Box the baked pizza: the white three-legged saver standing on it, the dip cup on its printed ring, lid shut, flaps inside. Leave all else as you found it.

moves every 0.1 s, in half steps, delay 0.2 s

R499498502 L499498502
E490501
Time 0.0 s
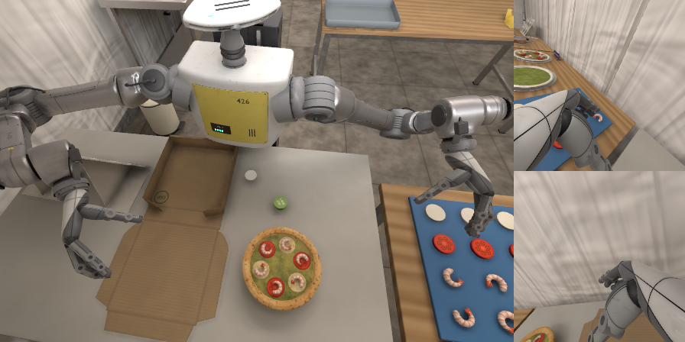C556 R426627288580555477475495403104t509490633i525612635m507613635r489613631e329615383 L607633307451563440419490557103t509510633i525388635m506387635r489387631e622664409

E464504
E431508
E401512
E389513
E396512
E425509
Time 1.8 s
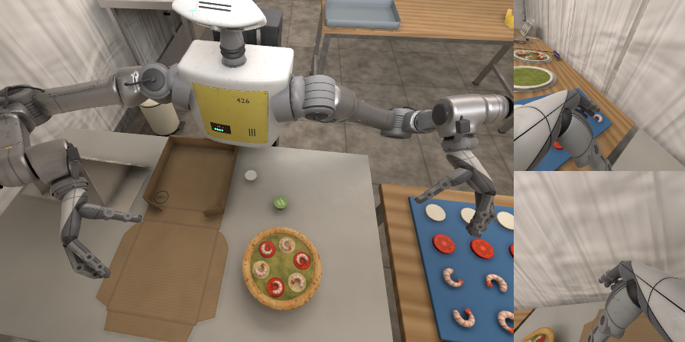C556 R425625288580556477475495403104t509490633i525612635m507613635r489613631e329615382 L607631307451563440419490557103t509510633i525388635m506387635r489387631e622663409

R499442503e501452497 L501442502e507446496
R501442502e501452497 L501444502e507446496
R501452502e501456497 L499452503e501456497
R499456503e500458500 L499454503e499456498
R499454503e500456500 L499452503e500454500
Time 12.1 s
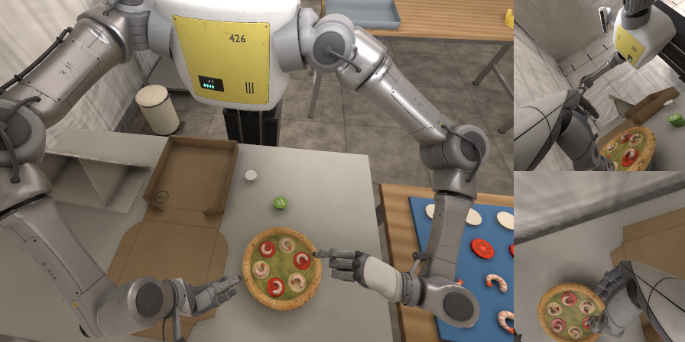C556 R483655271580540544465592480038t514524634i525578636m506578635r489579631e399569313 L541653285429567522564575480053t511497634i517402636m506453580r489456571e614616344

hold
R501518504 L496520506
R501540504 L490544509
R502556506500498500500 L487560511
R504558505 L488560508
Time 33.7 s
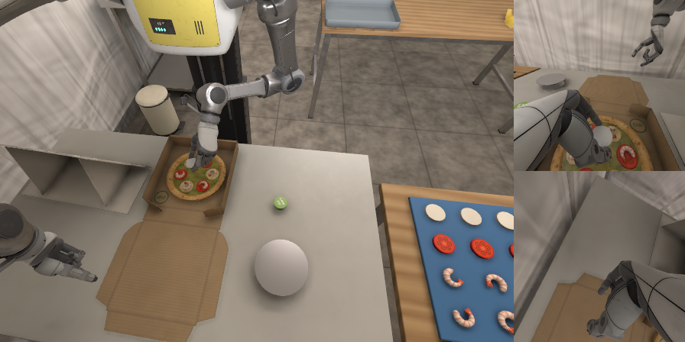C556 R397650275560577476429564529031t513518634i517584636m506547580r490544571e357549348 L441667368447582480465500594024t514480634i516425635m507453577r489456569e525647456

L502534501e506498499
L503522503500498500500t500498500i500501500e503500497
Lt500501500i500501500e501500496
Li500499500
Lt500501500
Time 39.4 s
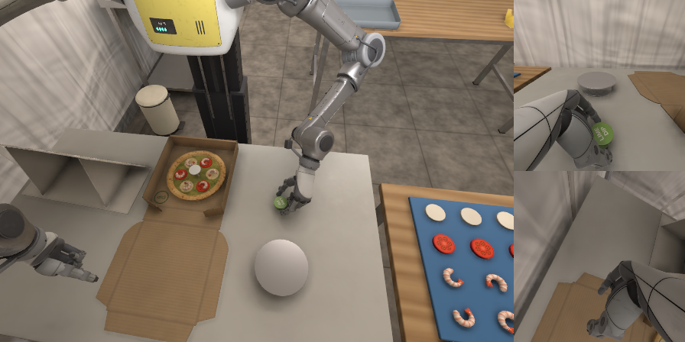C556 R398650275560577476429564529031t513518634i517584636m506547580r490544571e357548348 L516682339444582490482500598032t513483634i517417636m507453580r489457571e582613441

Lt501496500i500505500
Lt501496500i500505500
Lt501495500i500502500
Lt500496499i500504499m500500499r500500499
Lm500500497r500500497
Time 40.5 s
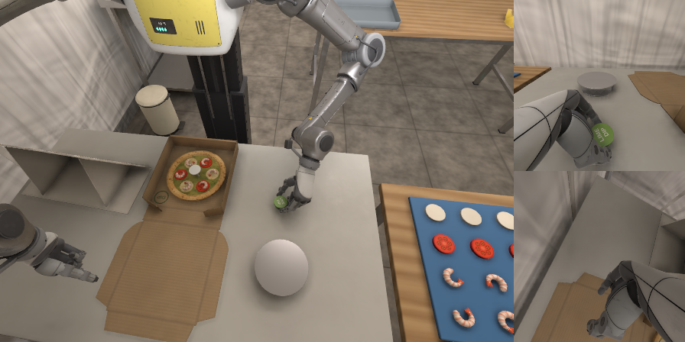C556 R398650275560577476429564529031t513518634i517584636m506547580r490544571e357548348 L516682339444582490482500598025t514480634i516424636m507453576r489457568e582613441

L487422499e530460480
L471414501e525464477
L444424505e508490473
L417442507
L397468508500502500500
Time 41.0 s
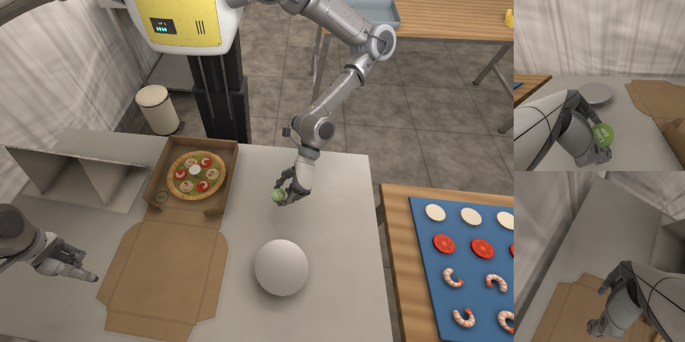C556 R398649275560577477429564529031t513518634i517584636m506547580r490544571e357548348 L512666338444582489481500598025t514480634i516424636m507453574r489456567e586607439

L389484508
L385496509e435580462
L385498511499502502500e429576460
L385498511t500495499e420576459
L387498511500502500500t500495499e413574461
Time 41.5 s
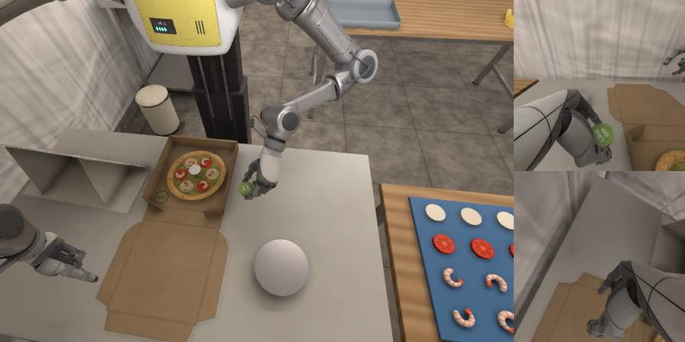C556 R398650275560577476429564529031t513518634i517584636m506547580r490544571e357548348 L486660340444582489482501598025t514480634i516424636m507453574r489456567e576620432

L385498509t500495499e406566459
L385498509500502500500t500495499
L385498509t499495499
L387498511500502500500t499495499e399546465
L387498511t499495499e399538465
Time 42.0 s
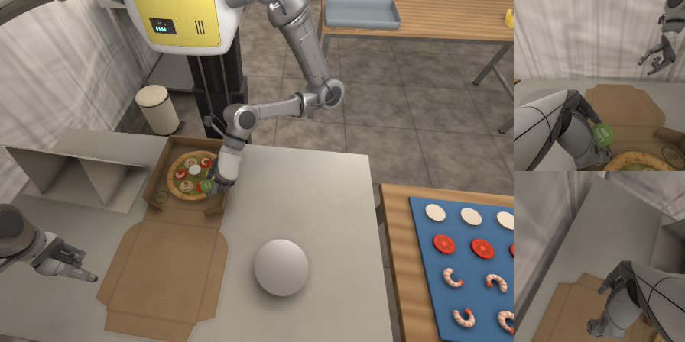C556 R397650275560577476429564529031t513518634i517584636m506547580r490544571e357548348 L456661342444582490483501599024t514479634i516424636m507453574r489456567e554638423

L387498511500502502500t499495500e397532467
L389502508t499495500e396526471
L391508510500502500500t499495500e402520476
L406524510t499495499e416512485
L422538508t499495499e437506495
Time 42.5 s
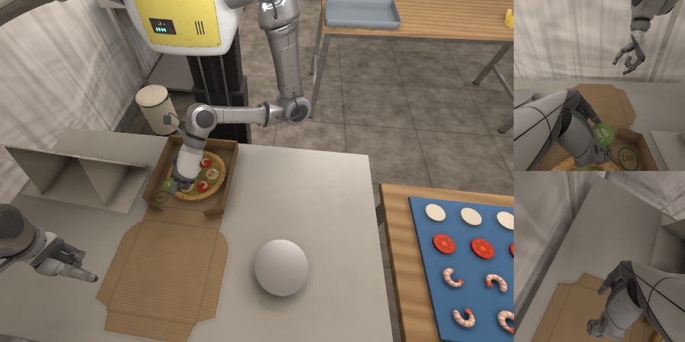C556 R397650275560577476429564529031t513518634i517584636m506547580r490544571e357548348 L427661344443582490484500599025t514480634i516424636m507453574r489456567e527648416

L454552505t499495499e466504502
L478558503t499495499e487502507
L497556503t499495499
L502548501t499495499
L505538503t499495499
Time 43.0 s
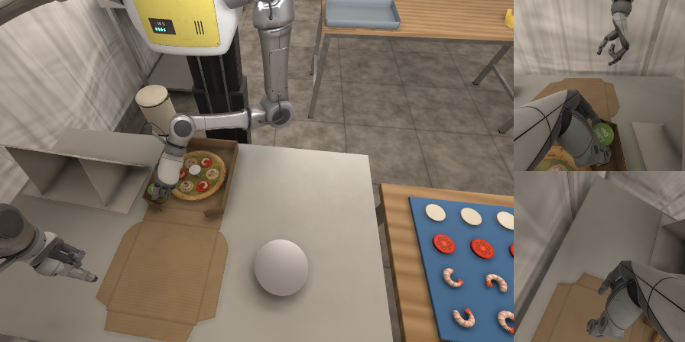C556 R397650275560577476429564529031t513518634i517584636m506547580r490544571e357548348 L412673345444582491485501599024t514480634i516424636m507453574r489456567e513651416

L504528501t499496500i501504500
L502516501t499499500i500501500
Lt500501500i500499500
hold
Lt500501500i500499500
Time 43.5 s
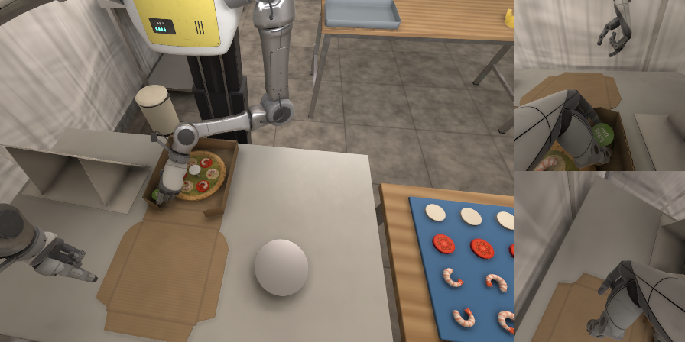C556 R397650275560577476429564529031t513518634i517584636m506547580r490544571e357548348 L413681345443582491485501599025t514480634i516424636m507453574r489456567e514651419

Lt500501500i500499500
Lt500503500i500497500
Lt499506500i500492500m500500502r500500501
Lt499505500i500492500m500500504r500501503
Lt500502500m500500504r500501504
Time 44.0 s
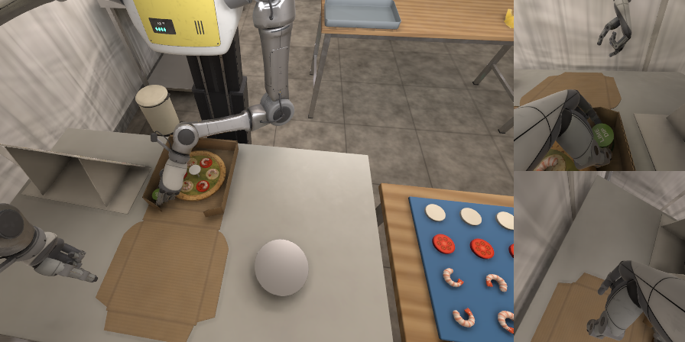C556 R397650275560577476429564529031t513518634i517584636m506547580r490544571e357548348 L413681345443582491485501599029t513483634i516421636m507453574r489456567e513651419

Lt500499500m500500503
Lm500500502
L502494501r500500501
L505472503e503498487
L507448502e506498482
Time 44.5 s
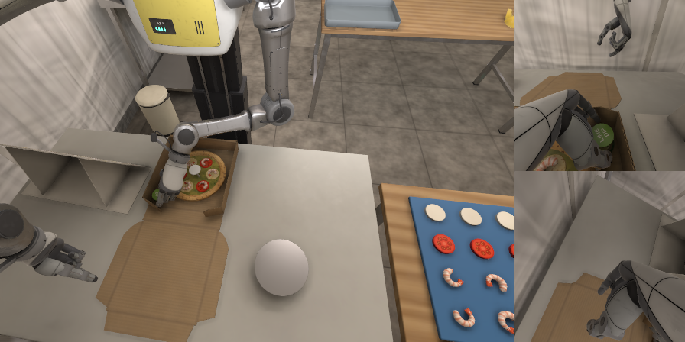C556 R397650275560577476429564529031t513518634i517584636m506547580r490544571e357548348 L413681345443582491485501599035t513485634i516414636m507453579r489457571e514651419

L511432504500504500500
L517432504500508498500i500502500
L534448506497518497500t501496500i500505500
L551470508497528495500i500505500e580478458
L562486508497536495500i500506500
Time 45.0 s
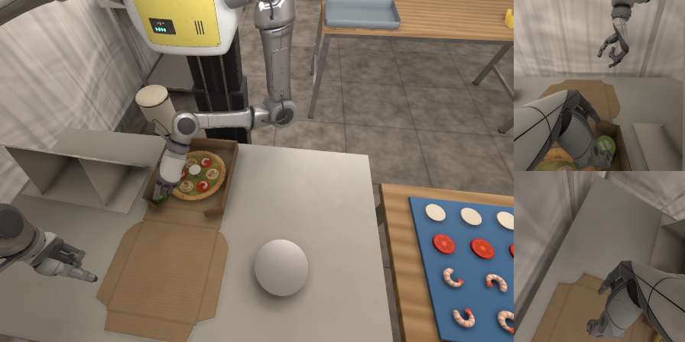C556 R397650275560577476429564529031t513518634i517584636m506547580r490544571e357548348 L416667346444582492488501599034t513485634i516415636m507453580r489457571e516650416

L566492509498538492500t501497500
L566496509498538492500t501497500
L564496509499540494500t501497500
L562498512497540495500i500504499r500500499e604432446
L562498512497538495500t500498500i500500499r500499500e598422446
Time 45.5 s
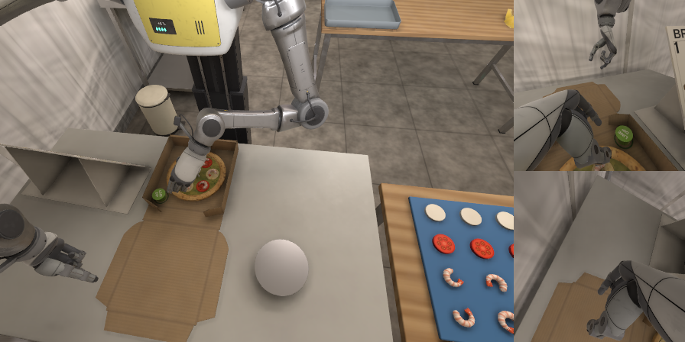C556 R397650275560577477429564529031t513518634i517584636m506547580r490544571e357548348 L431665348449586507520504598026t514479634i516421636m507453580r489457571e539642406

L564498509498538492500r500500501e590416446
L564498509498540492500r500500501e584410447
L562498510498540492500e576406447
L562498512499538494500e567398447
L562496510499538494500
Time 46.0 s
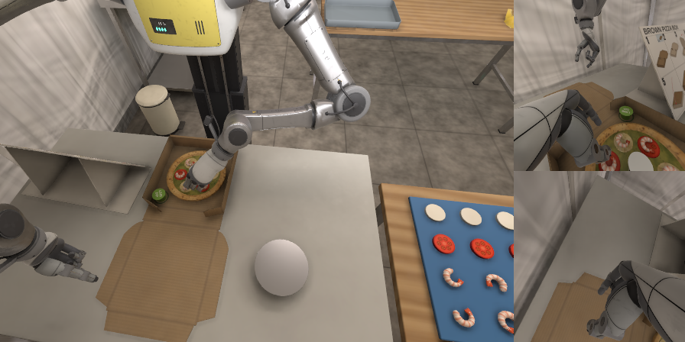C556 R398650275560577477429564529031t513518634i517584636m506547580r490544571e357548348 L448665351459589520552504585023t514477634i517421635m507453580r489457572e563623394

L562498510498540492500
L560498510498540492500
L560498510499538494500
L551496508499530494500
L539496507499524496500
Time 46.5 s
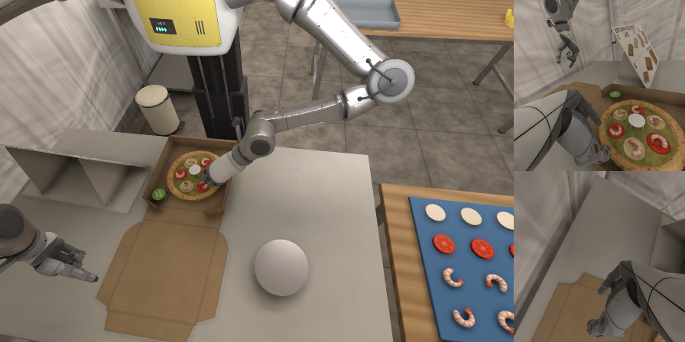C556 R398650275560577476429564529031t513518634i517584636m506547580r490544571e357548348 L464664354474592529578502563023t514477634i517421635m507453580r489457572e577598382

L522498505499514496500
hold
hold
hold
hold
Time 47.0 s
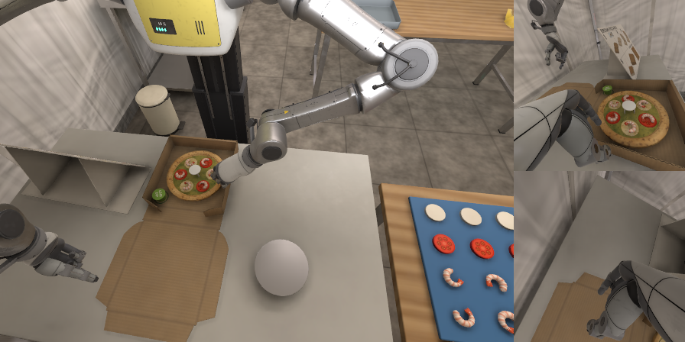C556 R398650275560577477429564529031t513518634i517584636m506547580r490544571e357548348 L471664355480593531586501551023t514477634i517421635m507453580r489457572e581583376

hold
L497498505
hold
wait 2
L500524502
L502546501
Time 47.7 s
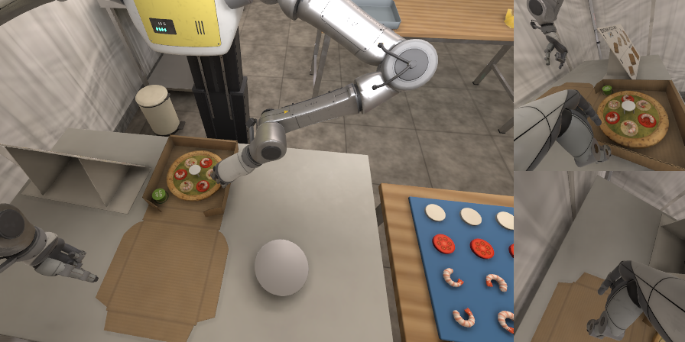C556 R398650275560577476429564529031t513518634i517584636m506547580r490544571e357548348 L471664355481593532586500551023t514477634i517421635m507453580r489457572e580584376

L511556502
L518546500
L534528498
L547510497500500500500
L554500495
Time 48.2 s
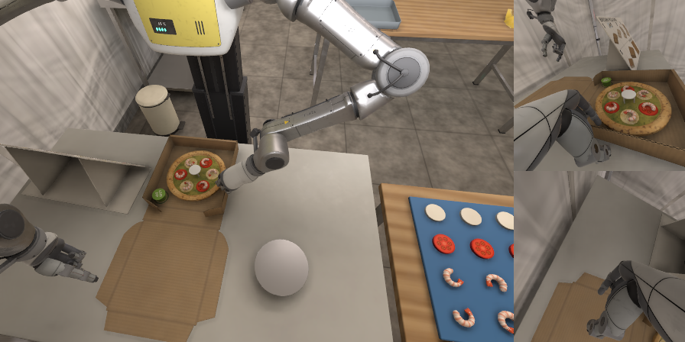C556 R398650275560577477429564529031t513518634i517584636m506547580r490544571e357548348 L474675355480593532586500551023t514477634i517421635m507453580r489457572e579588377

L556498495
L556496495i499503500
L552490496
L538470497i499504500
L516450500t500498500i500501500
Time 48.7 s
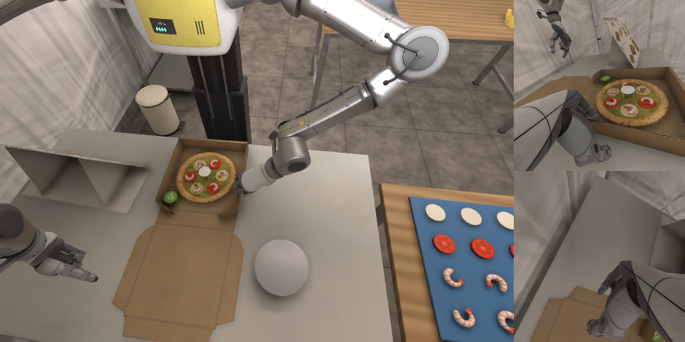C556 R397650275560577476429564529031t513518634i517584636m506547580r490544571e357548348 L488675353480593532586501551025t514477634i516419635m507453580r489457572e584577378

L483444506493506498500t501495500i501499500
L449454512487512497500t500496499i501504499m500500499r500500498
L424470516478518495500m500500498r500500497
L409486516472522494500t500499500i500503500m500500501r500500499
L405494517470524495500i499502501r500500501
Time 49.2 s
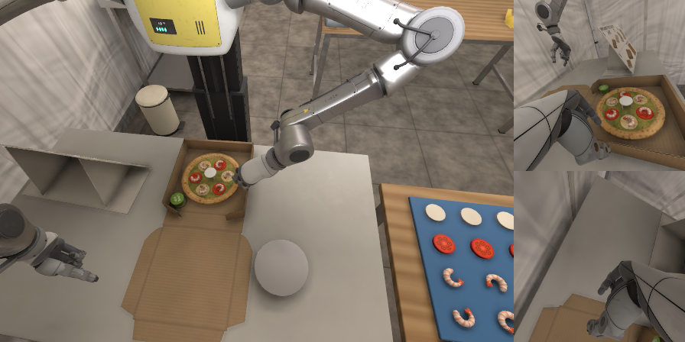C556 R398649275560577476429564529031t513518634i517584636m506547580r490544571e357548348 L486665354483595527589502546019t515473634i517422635m507453579r489456571e586570379

L405496517470524495500i499502501e450574465
L406496519470526495500t500498500i500503500m500500499r500499500e441570459
L406498519470526493500t500500501m500499500r500500501e432570459
L406496518470524493500e426566458
L406496518470524495500t500501500m500500501e419560456
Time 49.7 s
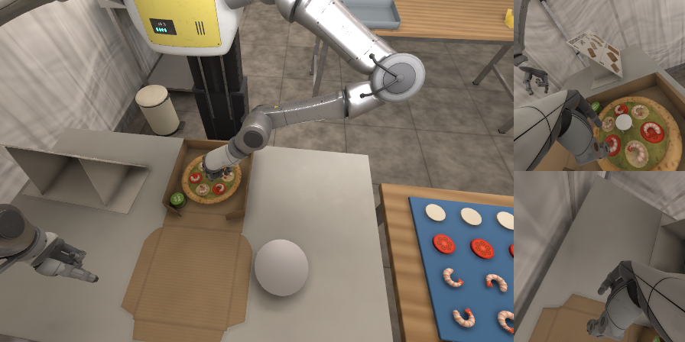C556 R398650275560577477429564529031t513518634i517584636m506547580r490544571e357548348 L463664356492600504597507524016t515472634i516426636m507453580r489456571e576589373

L408498518470524495500e414556457
L408498518470524495500e408550458
L408496518470524493500
L412498519470524495500
L426498516474522496500
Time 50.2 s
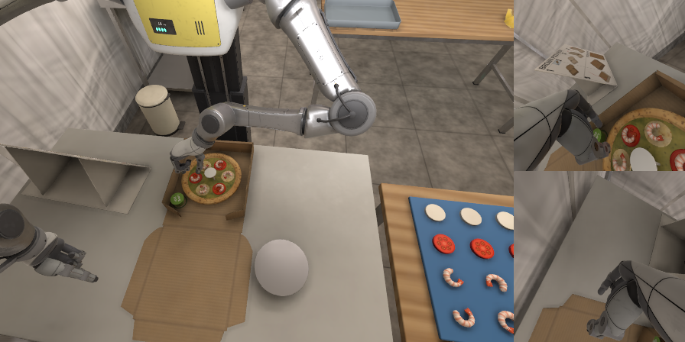C556 R397650275560577476429564529031t513518634i517584636m506547580r490544571e357548348 L439663359496598479600505502017t515473634i517426635m507453580r489456572e555605363

L444498514481516496500
L469498507489508498500
L489498505
hold
hold
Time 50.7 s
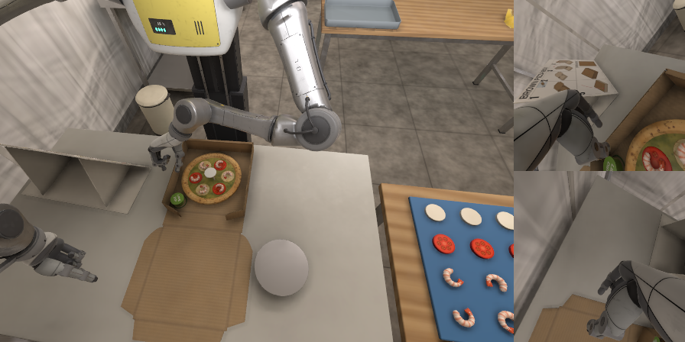C556 R397650275560577476429564529031t513518634i517584636m506547580r490544571e357548348 L424663361495593463599500487017t515473634i517426635m507453580r489456572e536611356

hold
hold
hold
L502500501
hold
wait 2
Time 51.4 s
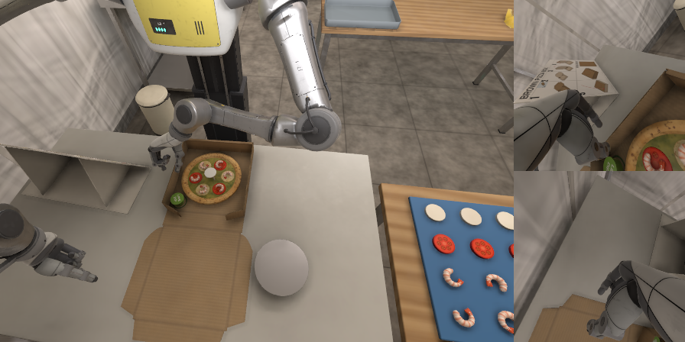C556 R397650275560577476429564529031t513518634i517584636m506547580r490544571e357548348 L424663361495593463599501487017t515473634i517426635m507453580r489456572e536612357

R507518494 L490514486500498500500
R513540487498498500500 L481530474500496500500
R522562478498496499500 L479540474500494500500
R523568474498496499500 L486540483
R520560479498496500500 L494538493
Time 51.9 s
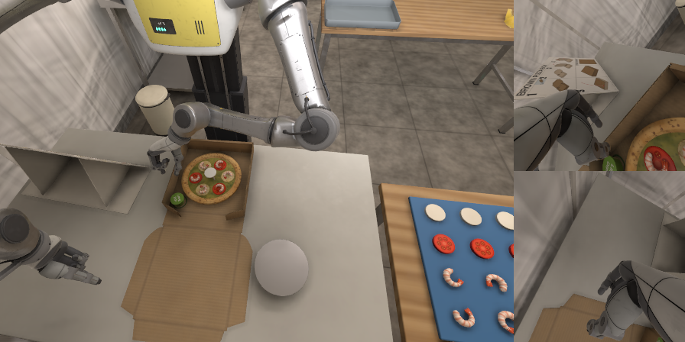C556 R399654274560577477429564529031t513518634i517584636m506547580r490544571e359553347 L423666359496593463599500489017t515473634i517426635m507453580r489456572e535613357

R515542486 L500534500
R509522494 L501522504e499506504
Le497498497
hold
Lt500499500i499501500
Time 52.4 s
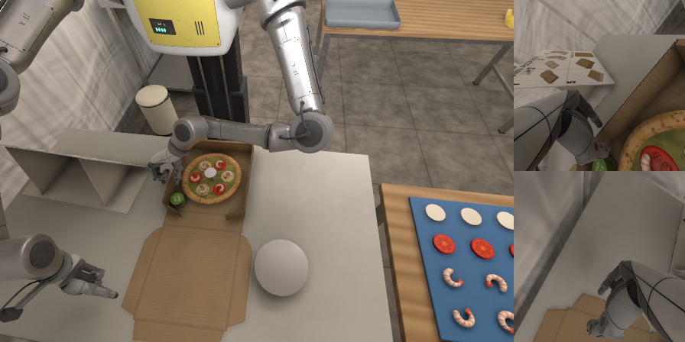C556 R403667268561576478428565526031t513518634i517584636m506547580r490544571e369570347 L421676356496593463600500491017t515473634i517426635m507453580r489456572e533617360

Lt501495500i500504500
hold
Li500505500
Lt501497500i500505500
Lt500497500i500505500
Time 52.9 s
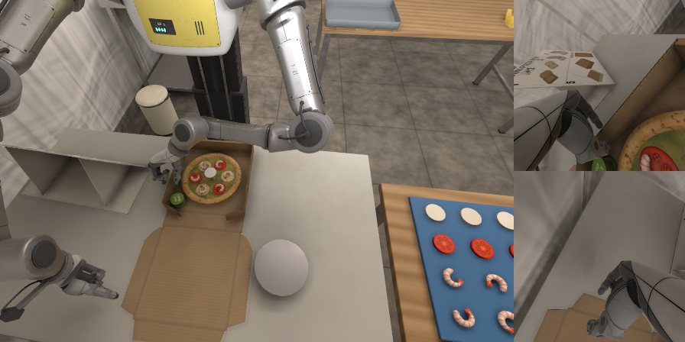C556 R403667268561576478428565526031t513518634i517584636m506547580r490544571e369570347 L421676356496593463600501491012t515469634i517429635m507453580r489456572e533617359

Lt500497500i500505500
Lt501497500i501505500
Lt501496500i501505500
Li501505500
Lt500497500i500505500
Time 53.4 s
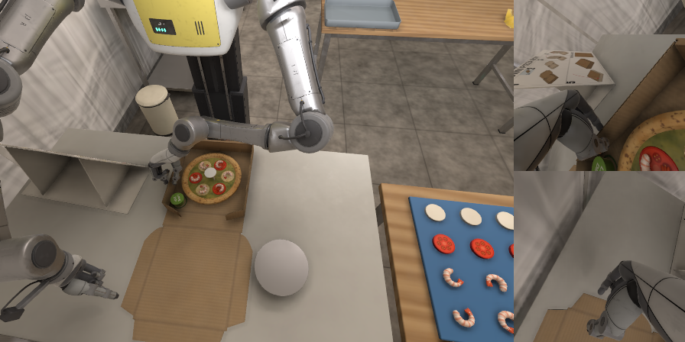C556 R403667268561576478428565526031t513518634i517584636m506547580r490544571e369570347 L421676356496593463600501491004t516465634i517436636m507453580r489456572e533617359

Lt500497500i500505500
Lt500496501i500505500
Lt500498500r500500499
Lt501492497i502508496m500500498r500500498
Lt502484493i503514493m500500496r500500497
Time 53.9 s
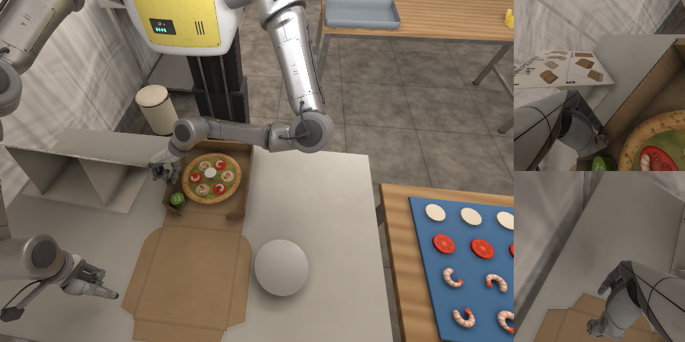C556 R403667268561576478428565526031t513518634i517584636m506547580r490544571e369570347 L421676356496593463600501491000t517461635i518443636m507453580r489456572e533617359

Lt502480491i504519490r500500497
Lt502481492i503518491m500500497r500500497
R501496504 Lt502482493i503519492m500500497r500500497
Lt502482493m500500497r500500497
Lt502482493m500500497r500500497
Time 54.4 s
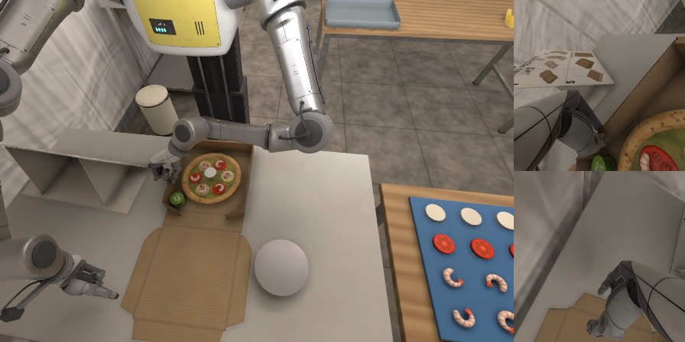C556 R403667268561576478428565526031t513518634i517584636m506547580r490544571e369570347 L421676356496593463600501491000t517459633i518445634m507453576r489456568e533617360

L500496502t502481493m500500497r500499497
R501496506 Lt502481493m500500497r500499497
Lt502481493m500500497r500499497
L500496502t502481493m500500497
Lt502481493m500499498r500499498
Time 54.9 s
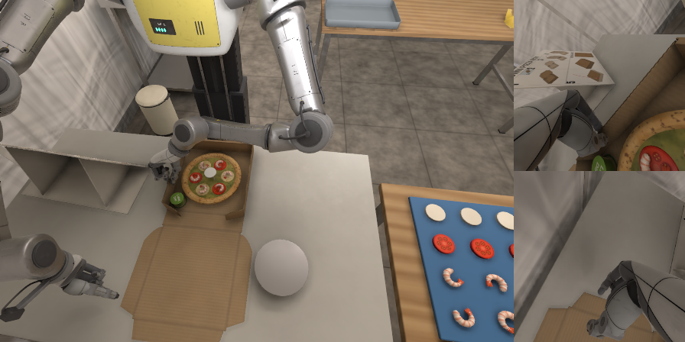C556 R403667268561576478428565526031t513518634i517584636m506547580r490544571e369569347 L421676356496593463600501491000t517459634i518446635m507453571r489455563e533617359

Lt502481493m500499498
R499506504 L502492501499500502500t502481493m500499499r500498499
R501518504 L505482503499500506500t502481493m500499499
R501528506 L507474502500500508500t502481493
R503532505 L509472502500500510500t502481493i504519491
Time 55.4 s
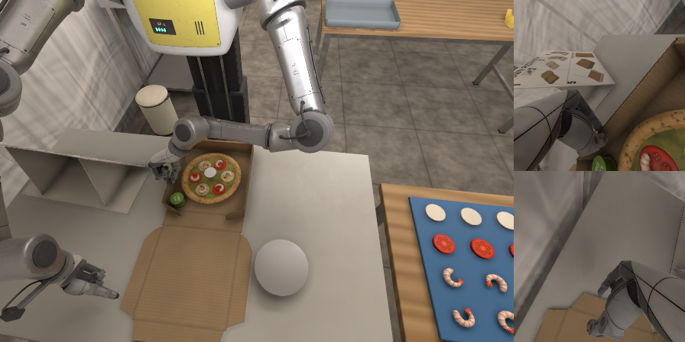C556 R403668268561576478428565526031t513518634i517584636m506547580r490544571e369570347 L421675356495593463600502491000t517459634i518446635m507452568r489454560e533617360

R501532506 L509472502500500510500t502481493
R501530506 L509472502500500510500t502481493
R507524504 L505478503500500508500t502481492
R521512503 L503488503t502481492
R533502502 L500494502500500502500t502481492
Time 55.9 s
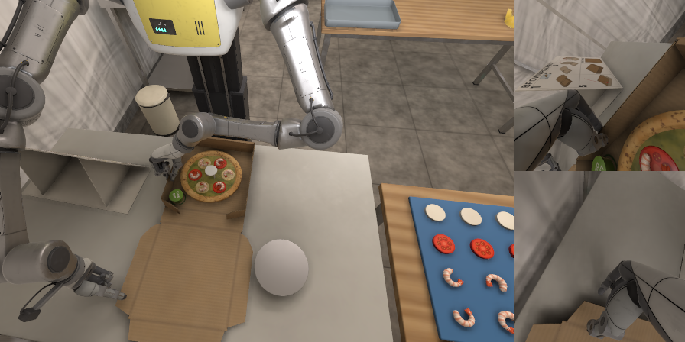C556 R403676269561576478428565526031t513518634i517584636m506547580r490544571e373579348 L423668356487592463599511491000t517459634i518446635m507451568r489453560e539616362

R535496502 Lt502481492
R535496502 Lt502481493
R533496502 Lt502481493
R528496504 L497504503500500498500t502481493
R515490505498500500500 L495512503499500494500t502480493
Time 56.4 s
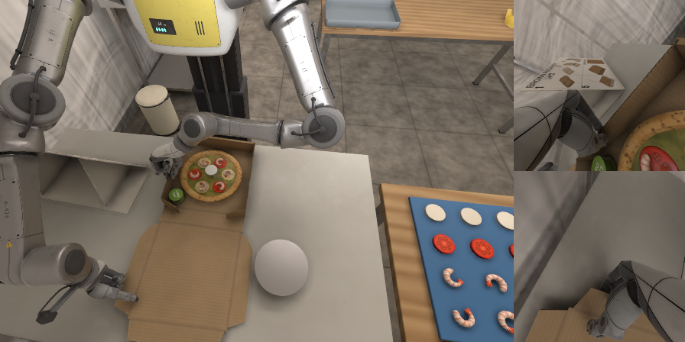C556 R412678268561576478428565526031t513518634i517584636m506547580r490544571e380583349 L423668356486592464599512491000t517460634i518446635m507451568r489453560e541616362

R503486505496502499500 L493518504500500490500t502480492i504518491
R499484506496500499500 L491520504499500488500t502481492
R499486506496500499500 L491522504499500488500t502481492
R501484506496500501500 L491522504499500488500t502481493
R501486506 L495518503t501490497i502509496
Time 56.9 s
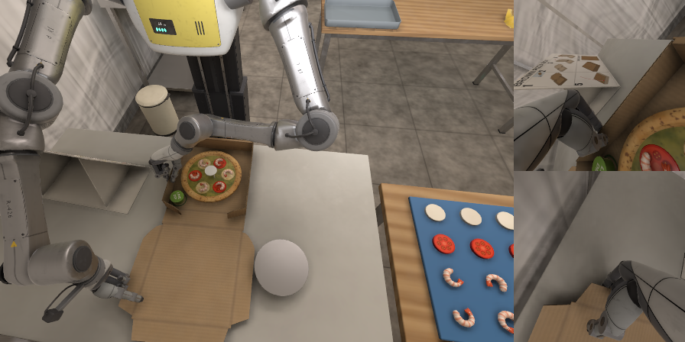C556 R415676267561576476428565525032t513518634i517584636m506547580r490544571e381581348 L422672356492593463599505491000t517459634i518446635m507451568r489453560e537616361

L497508505499500496500t500500501i500501500
L501500504t500501500i500499500
Ri499499499
Lt500501499i500500499
Li500500499
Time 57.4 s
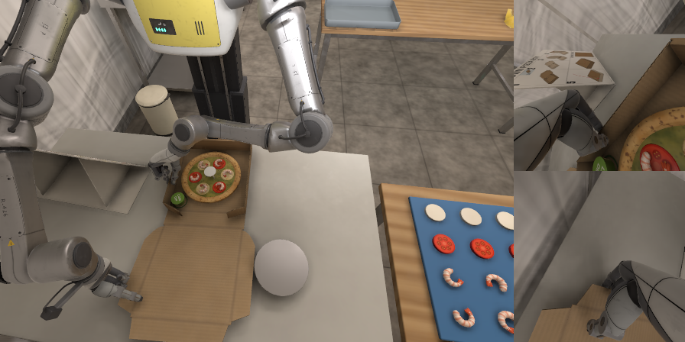C556 R415674267560576475428565524032t513518634i517584636m506547580r490544571e379577347 L421675356496593463600500491000t517461634i518444635m507451568r489453560e533617360

Lt499505500i499495500m500500501
Lt499506500i499488500m500500502r500502505
Ri500499501 Lm500502507
R499496504 Lt500502501i499493501m500501505r500501506
Lt500500501m500501507r500501506
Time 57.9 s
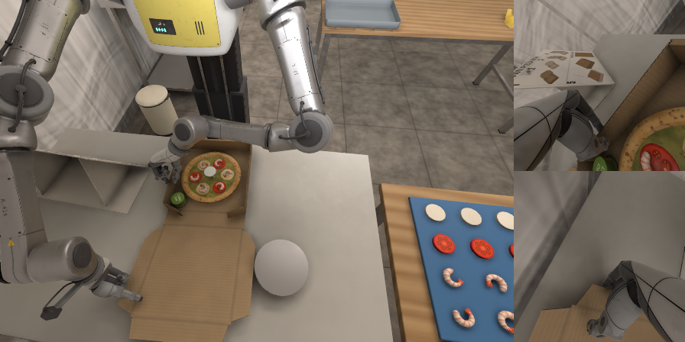C556 R415674267560576475428565524031t513518634i516584635m506547580r490544571e379577347 L421675356496593463600500491006t516466634i517437635m507451569r489454563e533617360

Lm500500506r500501505
L502486500t499504500i499496500m500500506r500501504
L503462497t499508500i500492500m500500502r500501502
Ri501498500 L520454481502498500500t500502500i500498500m499500502e520454471
L547468454506496501500t500502500i500498500
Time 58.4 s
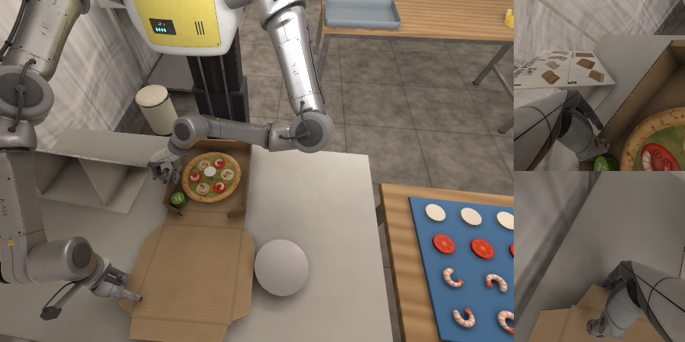C556 R415674267560576475428565524032t513518634i516584636m506547580r490544571e379577347 L421674356496593463600500491011t515469635i516430636m507453579r489456570e533617360

L570488430511494502500t500503500i500496500
R501496504498500500500i500499499 L580498421513492501500t499508500i500492500
L581500419511492502500t498511500i499489500
L581502419511492502500t498511500i499489500
L573500425511494502500t498511499i499489499
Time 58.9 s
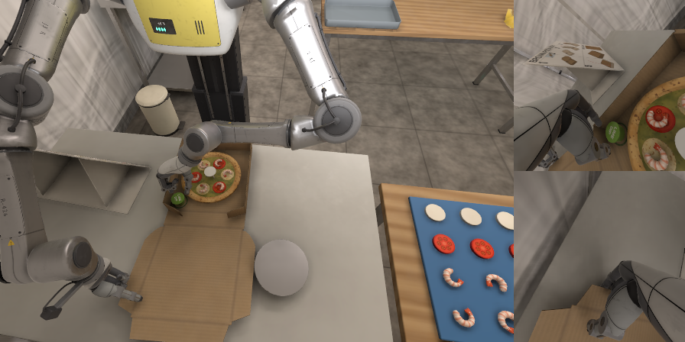C556 R415674267560576474428565524031t513518634i517583635m506547580r490544571e379577347 L436669341497595469600502496023t514476635i517422636m506453581r489457571e545603355

L557498439508494500500t498511499i500489500
L538498462504496501500t498511499i500489500
L517500486t499508500
Lt499505500
Ri499500501
